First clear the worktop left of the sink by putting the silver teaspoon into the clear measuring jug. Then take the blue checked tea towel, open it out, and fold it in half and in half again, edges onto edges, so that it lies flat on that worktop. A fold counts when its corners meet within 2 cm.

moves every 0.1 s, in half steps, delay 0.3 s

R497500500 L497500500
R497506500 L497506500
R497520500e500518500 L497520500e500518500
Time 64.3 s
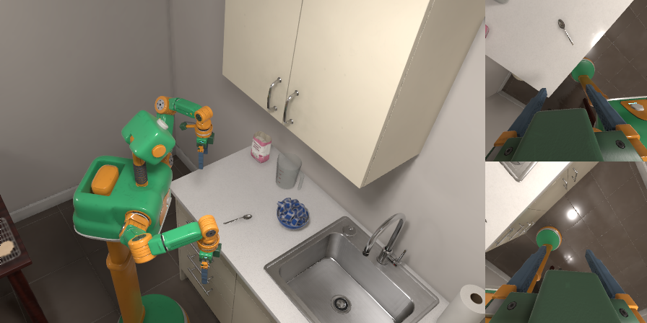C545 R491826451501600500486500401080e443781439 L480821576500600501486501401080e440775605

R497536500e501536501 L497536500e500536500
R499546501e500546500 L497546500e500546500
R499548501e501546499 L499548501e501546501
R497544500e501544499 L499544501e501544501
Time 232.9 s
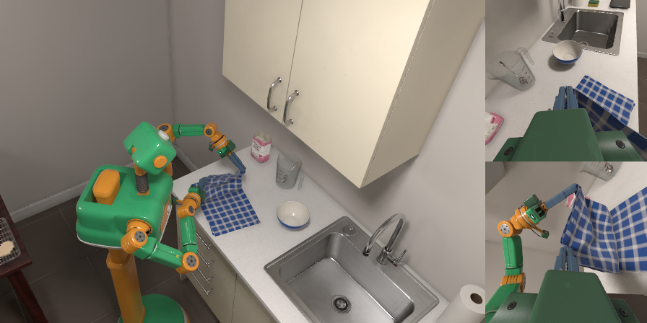C545 R481859580529520594514596475003e463868476 L525861597564568463450499414002e437828623

R517566446509524506500e391532488 L520556446501514501500
R518560448510522504500e417514482 L521554445503514500500
R517556449511520503500e429506483 L521552448503514500500
R515552453511518503500e441502489 L518548450501512501500
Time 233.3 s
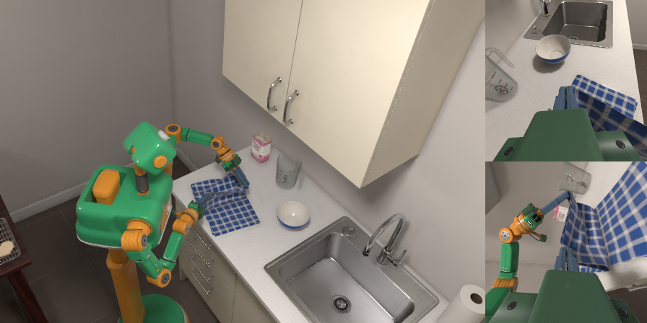C545 R485871570543517589503598479003e435883474 L529873586557569457440499420002e446829622

R511542463508516503500e459500493 L513536462501510501500
R507528473504512501500e476498496 L508524475501506499500
R503514486e487498499 L504512487501504499500
R500504494 L499504496
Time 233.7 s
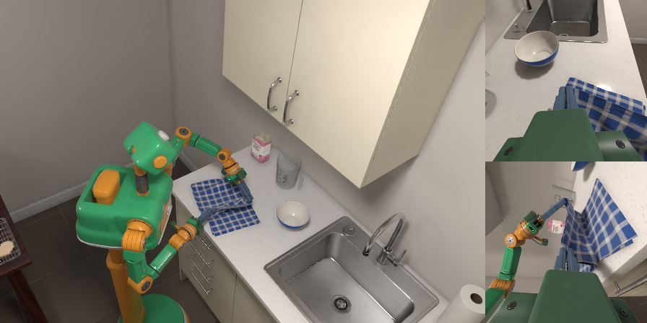C545 R490882559555511583498599488003e423883470 L533885575552571452433499426002e456831620

hold
hold
R497500497
hold
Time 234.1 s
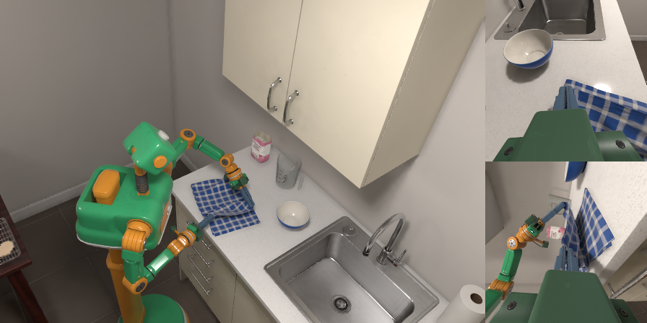C545 R491885557558511581497599489003e421883470 L534887573551571451431500428002e458831619

L499498496
L500496494
hold
hold
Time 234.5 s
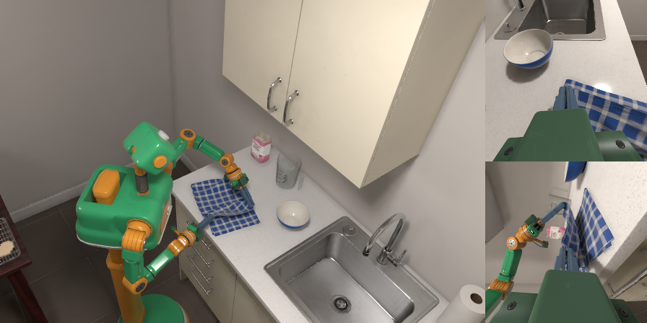C545 R491885557558511581497599489003e421883470 L534887573551571451431500428002e458831619

hold
L497500497
R500502494503502500500 L500504494
R503506492 L504508487500504500500
R506512483504506501500e493500499 L508512480500506500500
R508518477506508500500e487500499 L514518474500508500500
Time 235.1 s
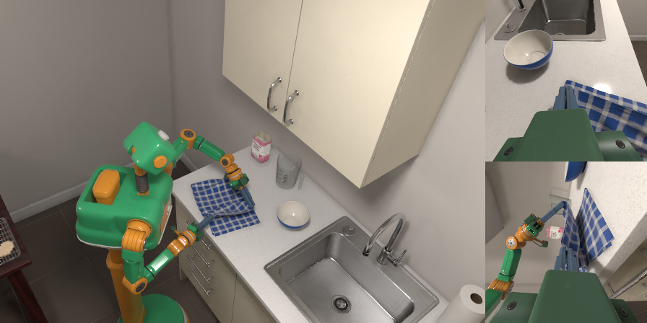C545 R491885557558511581497599489003e421883470 L535887572551571451431500428002e458831619

R510522476506510500500 L514522474500508500500
R510522476506508500500 L511522477501508499500
R507524479504508499500 L507522482501506499500
R504524482504506499500 L504524484500506500500
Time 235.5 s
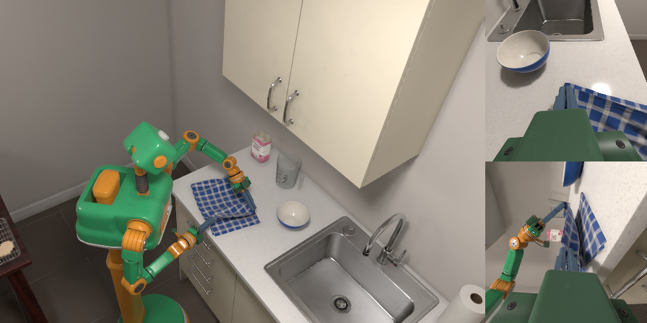C545 R493888553561508578496600493003e420883469 L537890568548571448427499431002e464833616

R503524486503506497500 L503522489
R503522489 L503520489501504499500
R500518492501504499500 L501516490501504499500
R500510492 L500510494
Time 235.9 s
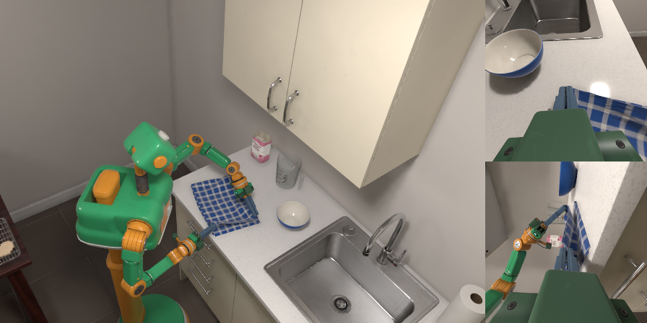C545 R495893549566505575497600496003e421882466 L539896565546571446424499435002e467836614

R499504496
L497500497
hold
hold
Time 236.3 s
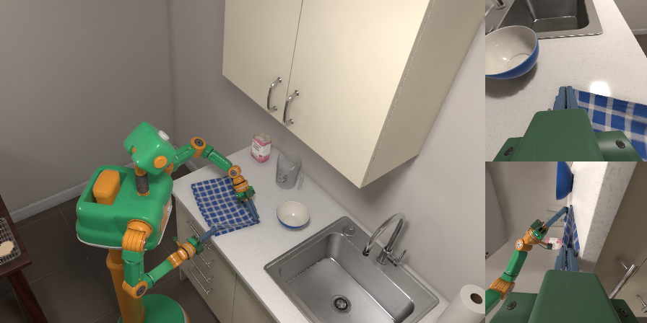C545 R496896548568504574497600497003e422882465 L540899564545571446423500436002e469837613

hold
R499500499
hold
R499500499
hold
R499500499
hold
R499500499501500499510 L499500499
R497496500 L499506499
R497492500500500500500 L499512499
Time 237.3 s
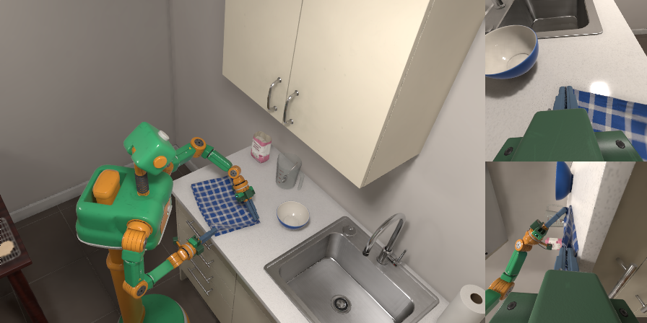C545 R496897548568504574497600497003e422882465 L540899563545571446423500436002e469837613

L500512500
R496498499 L500510500
R490498496
R480498492
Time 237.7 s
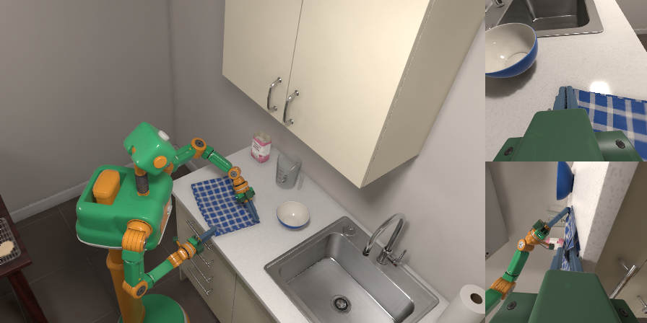C545 R496896548567504574498600497013e422882466 L540901564545571445423500436002e469838612

R469498486
R460500483
R462500485
R469498489
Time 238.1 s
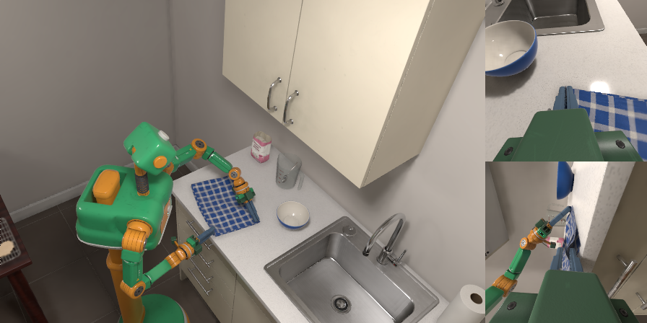C545 R492896547568504574498600497013e419881464 L540901564545571446423500436002e470838612

hold
R494500497
hold
hold
